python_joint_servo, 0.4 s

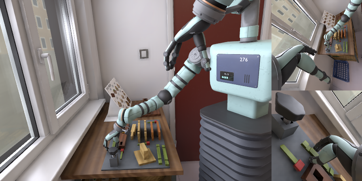R joints 32 27 -18 67 32 -72 60, 579 -320 21, -4 2 -100, 93 -36 -4, 28, tips 13 19 104, 18 59 105, 4 60 105. L joints 102 68 -68 91 147 -85 4, 479 140 494, 0 0 -100, -34 94 0, 81, tips 13 10 103, 18 -89 104, 3 -90 105. Torso joints 317. Base. Camera 772 461 557, -40 -88 -27, -90 43 -8
right.servo_j([0.561, 0.467, -0.307, 1.169, 0.550, -1.254, 1.056])
right.gripper.move(0.028)
right.move_thumb(0.013, 0.019, 0.104)
right.move_index(0.018, 0.059, 0.105)
right.move_middle(0.004, 0.060, 0.105)
left.servo_j([1.781, 1.186, -1.181, 1.596, 2.572, -1.483, 0.067])
left.gripper.move(0.081)
left.move_thumb(0.013, 0.010, 0.103)
left.move_index(0.018, -0.089, 0.104)
left.move_middle(0.003, -0.090, 0.105)
torso.move(0.317)
base.move(0.000, 0.000, 0.000)

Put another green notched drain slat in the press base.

right.servo_j([0.560, 0.467, -0.307, 1.171, 0.550, -1.254, 1.056])
right.gripper.move(0.011)
right.move_thumb(0.013, 0.029, 0.103)
right.move_index(0.018, 0.052, 0.103)
right.move_middle(0.004, 0.052, 0.102)
